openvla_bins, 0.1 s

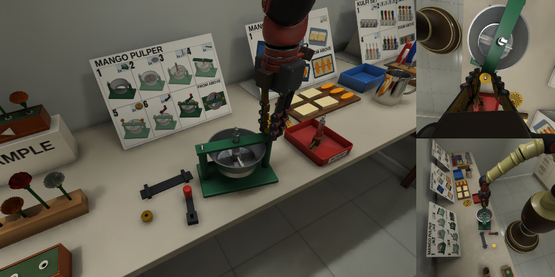R 154 -27 555, 7 75 66, -57 -51 64, 25. Base. Camera 506, -7 -75 -65

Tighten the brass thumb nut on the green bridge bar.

128 128 128 128 128 128 28 128 128 128
